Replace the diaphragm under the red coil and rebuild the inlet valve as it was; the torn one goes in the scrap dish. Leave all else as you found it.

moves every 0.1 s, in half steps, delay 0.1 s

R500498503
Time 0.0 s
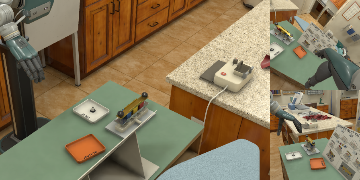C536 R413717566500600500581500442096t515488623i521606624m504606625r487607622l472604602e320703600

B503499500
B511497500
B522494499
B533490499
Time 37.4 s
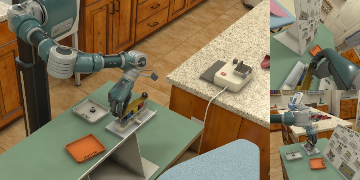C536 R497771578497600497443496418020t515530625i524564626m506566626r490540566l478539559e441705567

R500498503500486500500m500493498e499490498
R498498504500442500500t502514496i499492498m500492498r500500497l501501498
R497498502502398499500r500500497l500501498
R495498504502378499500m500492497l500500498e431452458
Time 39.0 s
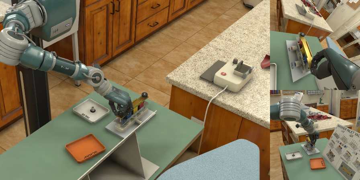C536 R496771578504600500599496516017t514532624i524563626m506565626r490542556l478542551e402682553

R501498504503462500500t504513496
R501498504503462500500e486568488
R499500506501456502500
R498498504501440502500
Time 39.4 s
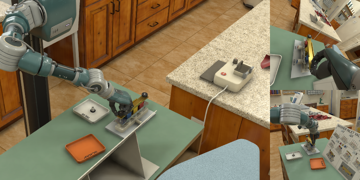C536 R497771578504600501591496542018t515530624i524563625m506564625r490542556l478542551e400690551

R498498504501428502500
R498498504502416499500e549546507
R498500504500400500500
R500500503500384500500e609528528
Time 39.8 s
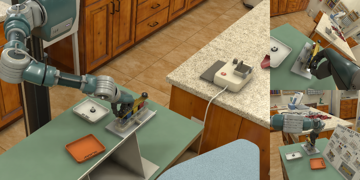C536 R497771578503600503560496580018t516531624i524563625m506564625r490542556l478542551e405701551

R500498503501376502500
R501498504501374502500e625514554
R501500504500376500500e618500562
R498498504498376501500t500510498i499496499m500497499
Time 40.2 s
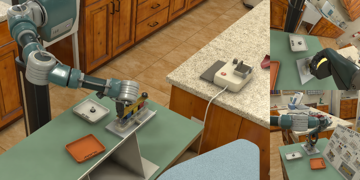C536 R497770578500600505478495597018t517530624i524562625m506563625r490542556l478542551e427706559

R498498504498376501500t499502500i500499500m500499500
R500498503497404502500t499500500i500501500m500501500
R498498501497494502500t499500499i500502500m500502500e513496510
R497498500496578501500t499499499i500502500m500503500e463500473
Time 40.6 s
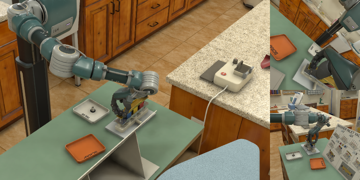C536 R497770578497600504414495550020t517528625i525563626m506563625r490542556l478542551e444705569

R496498498497618500500t499499499i500503500m500504500
R494496499498626501500t500497500i500504500m500504500e403508442
R497496502500626500500
R498496504500626500500t500498500i500503500r500499502l500499501e381492449
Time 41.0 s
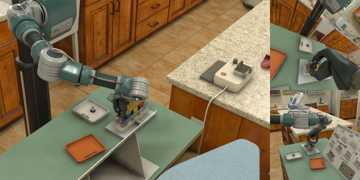C536 R496770578499600504465496594026t516526624i524566626m506567625r490542556l478542551e431705561

R498498504500626500500r501497503l501497503
R500496503499622498500t499500500i499501500r500498506l501498505e391474469
R499500506499604498500t499501500i499500500r500499504
R501498504499588498500r500500503
